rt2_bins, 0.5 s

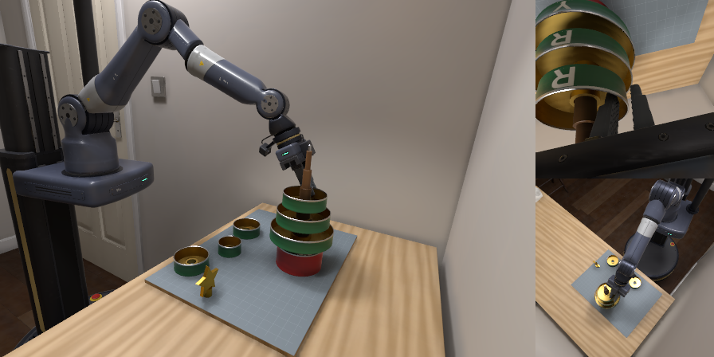R 742 -43 966, 49 -7 -87, 16 99 1, 18. Camera 780 -694 1177, -21 94 -28, 97 24 6

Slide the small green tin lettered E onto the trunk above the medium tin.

0 108 130 160 128 128 129 213
